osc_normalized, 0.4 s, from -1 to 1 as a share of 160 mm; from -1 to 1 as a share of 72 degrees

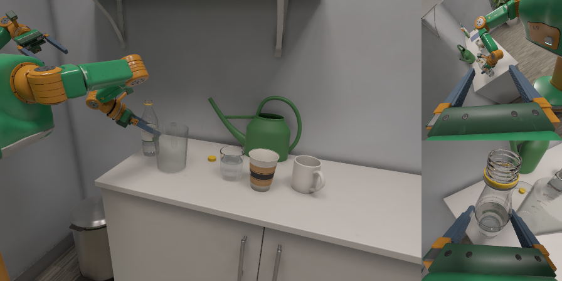R 439 -224 98, 58 -57 -58, -69 -72 2, 80. L 346 102 351, -13 -91 -40, -87 30 -40, 80. Camera -382 -715 442, 88 28 -38, 32 -95 3

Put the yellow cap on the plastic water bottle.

[0.049, -0.038, 0.498, 0.041, 0.041, -0.002, -1.00, 0.027, -0.120, -0.084, -0.002, 0.027, 0.039, -1.00]
